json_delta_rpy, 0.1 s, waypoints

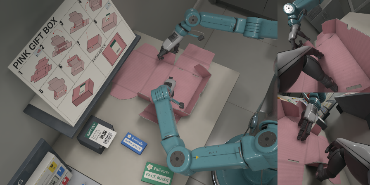R 618 -112 54, 10 19 -98, 45 87 21, 29, tips 16 17 107, 16 77 107, 6 44 74. L 524 44 15, 2 -3 -100, -25 97 -3, 96, tips 15 12 123, 21 -105 124, 4 -107 125. Base. Camera 218 701 1377, 28 -39 -88, -87 -49 -7

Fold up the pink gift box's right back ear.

{"right": {"position": {"x": 0.9, "y": 50.5, "z": -8.1}, "rotation": {"roll": 0.0, "pitch": 0.1, "yaw": 0.9}, "grip": 0.29, "thumb": {"thumb_x": 0.8, "thumb_y": 0.2, "thumb_z": -0.1}, "index": {"index_x": 0.0, "index_y": -0.2, "index_z": 0.6}, "middle": {"middle_x": 0.0, "middle_y": 0.0, "middle_z": 0.1}}, "left": {"position": {"x": -2.7, "y": 4.0, "z": -12.9}, "rotation": {"roll": 1.4, "pitch": 1.0, "yaw": -0.2}, "grip": 0.93, "thumb": {"thumb_x": -1.0, "thumb_y": -9.1, "thumb_z": 2.4}, "index": {"index_x": 0.1, "index_y": -0.1, "index_z": 0.2}, "middle": {"middle_x": 1.0, "middle_y": 14.0, "middle_z": 3.0}}, "base": {"forward": -0.6, "left": 0.4, "turn_left": 0.0}}
